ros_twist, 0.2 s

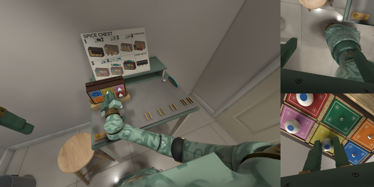R 540 57 945, 100 8 0, -6 72 -69, 22. L 307 275 1126, 0 0 -100, 0 -100 0, 110. Base. Head -16 48. Camera 152 -21 1346, 64 -18 -74, -27 -96 0

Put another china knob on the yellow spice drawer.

right_twist: {linear: {x: -0.001, y: 0.001, z: 0.001}, angular: {x: 1.51, y: 0.12, z: 0.00}}
right_gripper: {position: 0.018}
left_twist: {linear: {x: 0.000, y: 0.000, z: 0.000}, angular: {x: 0.00, y: 0.00, z: 0.00}}
left_gripper: {position: 0.110}
cmd_vel: {linear: {x: 0.000, y: 0.000}, angular: {z: 0.00}}
head: {pan: 0.00, tilt: 0.00}
